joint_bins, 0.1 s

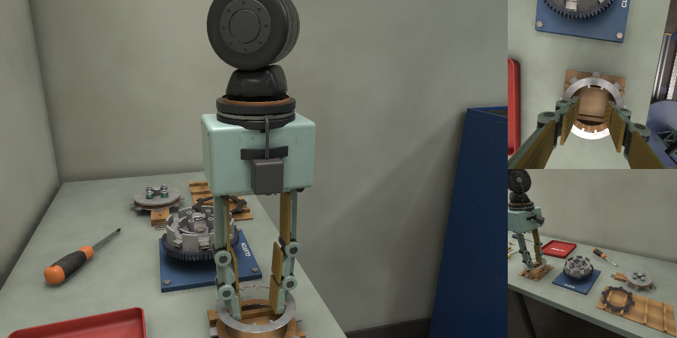R joints -11 38 126 0 15 62, 626 114 63, 0 0 -100, -77 -64 0, 50. Torso joints 153. Base. Camera 429 524 395, 42 -85 -32, -90 -44 0

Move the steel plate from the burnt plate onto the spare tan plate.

128 129 128 128 127 128 72 128 128 128 128
